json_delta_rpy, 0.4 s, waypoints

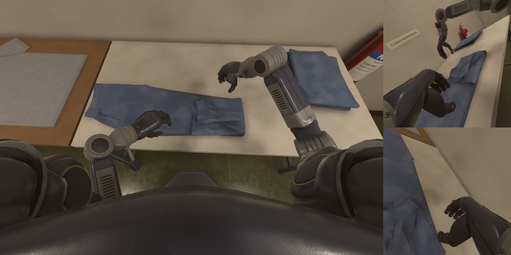R 521 -152 953, 0 0 -100, 87 49 0, 47, tips 15 16 124, 21 77 125, 4 78 125, -13 78 122, -28 80 109. L 323 110 932, 29 -30 -91, -64 65 -42, 36, tips 15 -21 124, 21 -72 125, 4 -72 125, -12 -72 122, -27 -74 109. Base. Head 0 66. Camera 92 -1 1459, 41 0 -91, 0 -100 0

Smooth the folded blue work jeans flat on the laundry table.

{"right": {"position": {"x": -4.9, "y": -1.6, "z": -0.5}, "rotation": {"roll": 0.3, "pitch": -0.1, "yaw": -0.2}, "grip": 0.47, "thumb": {"thumb_x": -0.1, "thumb_y": 4.0, "thumb_z": 0.0}, "index": {"index_x": 0.0, "index_y": -4.0, "index_z": 0.0}, "middle": {"middle_x": 0.0, "middle_y": -4.0, "middle_z": 0.0}, "ring": {"ring_x": 0.0, "ring_y": -2.5, "ring_z": 0.0}, "little": {"little_x": 0.0, "little_y": -4.0, "little_z": 0.0}}, "left": {"position": {"x": -0.1, "y": 0.0, "z": 0.0}, "rotation": {"roll": 0.0, "pitch": 0.0, "yaw": 0.9}, "thumb": {"thumb_x": 0.1, "thumb_y": 0.6, "thumb_z": 0.4}, "index": {"index_x": 0.0, "index_y": -0.7, "index_z": 0.3}, "middle": {"middle_x": 0.0, "middle_y": 0.1, "middle_z": 0.0}, "ring": {"ring_x": -0.1, "ring_y": -0.3, "ring_z": 0.6}, "little": {"little_x": 0.0, "little_y": -0.1, "little_z": 0.1}}, "base": {"forward": 0.6, "left": 0.0, "turn_left": 0.0}}
